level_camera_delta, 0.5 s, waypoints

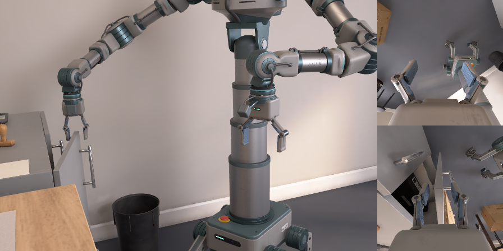R -431 461 1539, 0 100 0, 100 0 10, 50. L 176 378 1085, 0 100 0, -77 0 64, 96. Base. Camera 1245, -1 27 96, 100 5 0

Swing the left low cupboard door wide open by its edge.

R500499500500500500465 L500500500500500500500 B500500500
